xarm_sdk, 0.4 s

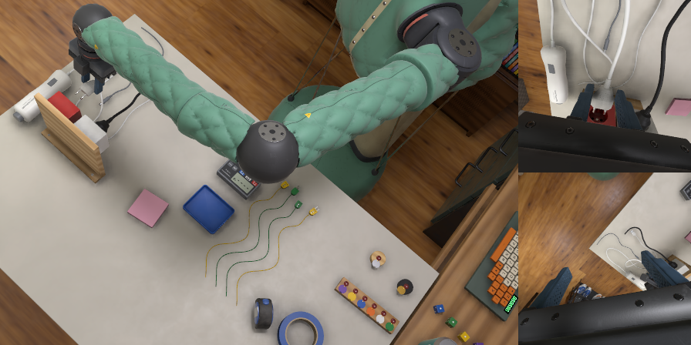R 628 -132 449, 0 0 -100, 0 100 0, 110. L 879 54 150, 14 10 -98, -58 81 0, 34. Camera 840 800 1388, -24 -33 -92, -96 24 16
right.set_servo_cartesian([628.2, -131.9, 449.1, -180.0, -0.1, 180.0])
right.set_gripper_position(850)
left.set_servo_cartesian([879.1, 54.5, 150.1, -180.0, 10.0, -144.3])
left.set_gripper_position(264)

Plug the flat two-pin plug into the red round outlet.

right.set_servo_cartesian([628.3, -131.6, 449.0, -179.9, -0.1, 180.0])
left.set_servo_cartesian([878.7, 56.3, 150.4, -180.0, 10.0, -144.2])
left.set_gripper_position(0)
